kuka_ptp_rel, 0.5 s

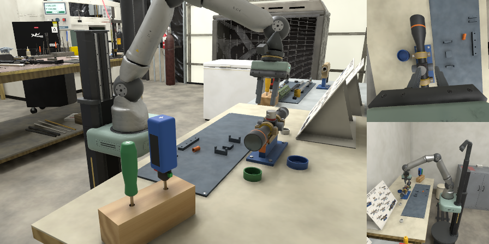R joints -10 24 2 92 -17 69 110, 555 46 167, -1 -26 -96, -100 3 0, 35. Torso joints 470. Base. Camera 785 -859 378, -48 82 -30, 87 50 -2

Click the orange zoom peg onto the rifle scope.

PTP_REL {A1 1.48, A2 -9.98, A3 -3.77, A4 21.99, A5 -2.07, A6 -10.42, A7 6.19}
GRIP(24.7)
